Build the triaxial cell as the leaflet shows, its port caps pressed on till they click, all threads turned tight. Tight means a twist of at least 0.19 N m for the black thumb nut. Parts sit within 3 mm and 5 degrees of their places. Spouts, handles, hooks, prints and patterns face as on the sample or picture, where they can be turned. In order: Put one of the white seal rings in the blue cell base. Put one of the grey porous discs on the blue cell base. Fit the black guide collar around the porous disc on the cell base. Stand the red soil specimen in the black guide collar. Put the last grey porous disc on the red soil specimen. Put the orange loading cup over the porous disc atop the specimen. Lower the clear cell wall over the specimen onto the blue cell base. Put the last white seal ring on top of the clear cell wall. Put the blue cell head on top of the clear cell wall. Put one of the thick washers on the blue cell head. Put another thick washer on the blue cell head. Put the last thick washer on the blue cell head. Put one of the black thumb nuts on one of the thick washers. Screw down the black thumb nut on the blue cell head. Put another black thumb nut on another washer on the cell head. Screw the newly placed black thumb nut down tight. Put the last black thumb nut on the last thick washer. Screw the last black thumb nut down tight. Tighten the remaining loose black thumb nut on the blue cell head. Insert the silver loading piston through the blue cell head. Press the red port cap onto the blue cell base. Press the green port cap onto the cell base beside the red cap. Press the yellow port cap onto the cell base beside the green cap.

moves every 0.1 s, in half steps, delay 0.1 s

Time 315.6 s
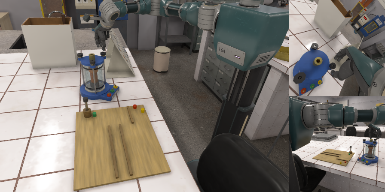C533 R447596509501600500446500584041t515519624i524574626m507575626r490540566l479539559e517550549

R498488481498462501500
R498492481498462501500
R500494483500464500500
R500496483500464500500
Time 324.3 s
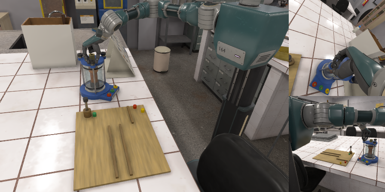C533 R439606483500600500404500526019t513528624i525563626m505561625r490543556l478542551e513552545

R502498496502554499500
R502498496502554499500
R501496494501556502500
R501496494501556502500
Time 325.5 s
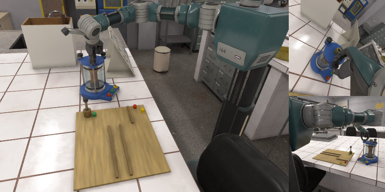C533 R440606483499600501490499600020t513528624i524563626m506562625r490543556l478542551e497553520

hold
hold
R502498499
Rt510530488
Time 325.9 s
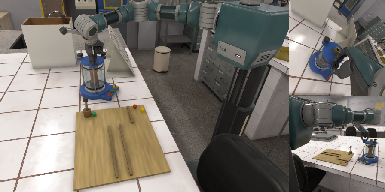C533 R440606483500600501498499600020t513528624i524563626m506562625r490543556l478542551e496552518

R502498499
hold
R503498500
hold
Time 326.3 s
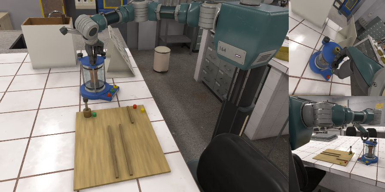C533 R440606483499600501498499600020t515528624i524563626m506562625r490543556l478542551e496552519

R502498499
hold
Rt507528489m499490495
Rt503514496i498491497m500495498
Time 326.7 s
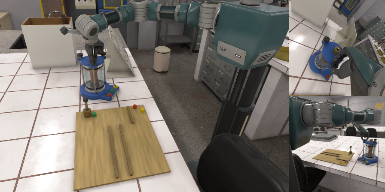C533 R440606483499600501498499600020t516528624i524564626m506561625r490543556l478542551e496552519

Rt499500500i500501500m501500500
Rt500499500m500501500
Rt501499500i500502500m500502500
Rt501499500i500502500m500502500
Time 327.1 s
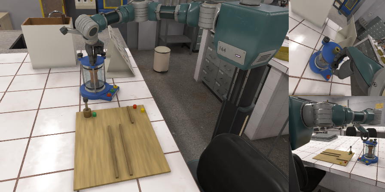C533 R440606483499600501498499600023t514525624i524565626m507562625r490543556l478542551e496552519

Rt501498500i500503500m500503500
Rt501492500i500509500m500511500r500500503l500499501
Rm500512500r500500504l501498505
Rt500496500m500508500r500496505l500499504
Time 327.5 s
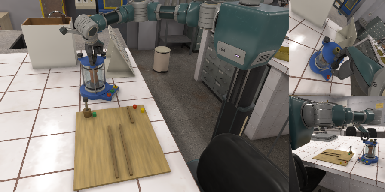C533 R440606483499600501498499600031t515522624i524569626m506567625r490543557l478542551e496552519

Rt499500500m500502500r500498505l501498504
Rr500500503l501499504
Rr500501503l501499504
Rr500500502l500500502
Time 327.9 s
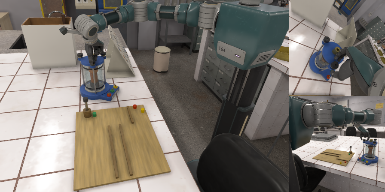C533 R440606483500600501498499600041t515518624i524575626m506575625r490541563l479539557e496552519

Rr500499503l500500502
R502498499500488500500r500499501l500500501e502490506
R500496497500472500500r500500501
R500496497500450500500e514480532
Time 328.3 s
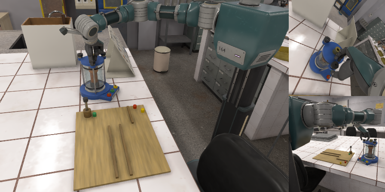C533 R440606483500600501495499600041t515519624i524575626m506575625r490540566l478539560e496551520

R502498499500428500500
R503498500500416500500
R504500499499414498500
R504500499499416498500
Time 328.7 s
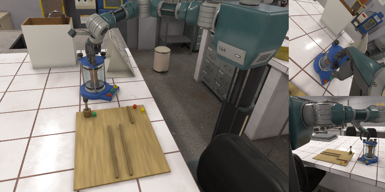C533 R439606483500600501448499585041t515519624i524575626m506575625r490541566l478539560e501548529

R504498499500416500500
R503498498500414500500
R503498498500414500500
R504498499500414500500
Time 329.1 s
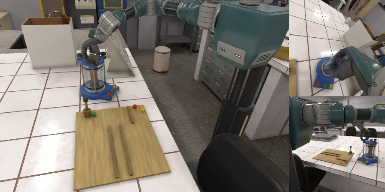C533 R439606483500600501407500537041t515519624i524575626m506575625r490541566l478539560e511548542

R503498500497414500500
R503500500497416500500
R502500499499420498500
R502498499500422500500
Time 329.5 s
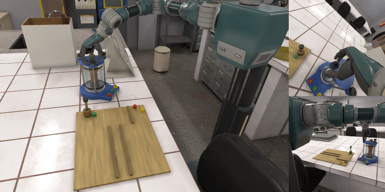C533 R440606483500600501404500474041t515519624i524575626m506575625r490541566l478539560e520549551

R502498499498424501500
R503498500498428501500
R503498500500440500500
R504498499500454500500
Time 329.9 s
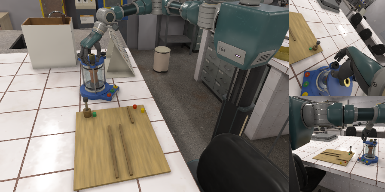C533 R439606483500600500433500426041t515519624i524575626m506575625r490541566l478539560e520549551

R506498498500474500500
R507498500
hold
hold
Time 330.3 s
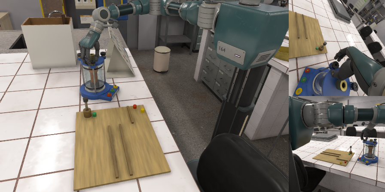C533 R440606483500600500450500413041t515519624i524575626m506575625r490541566l478539560e519549550

Ri500498499
Rt500505500i500494499m500496500
Ri500495500
Rm500496500
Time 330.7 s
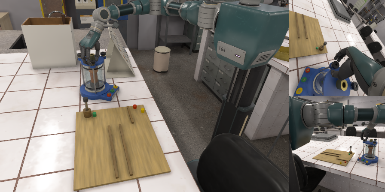C533 R440606483500600500450500413036t515521624i524571625m506573625r490541566l478539560e519549550

Rt500504500i500496500m500496500
Ri500495500m500496500
Rt500504500i500495500m500496500
Rt500504500i500496500m500496500
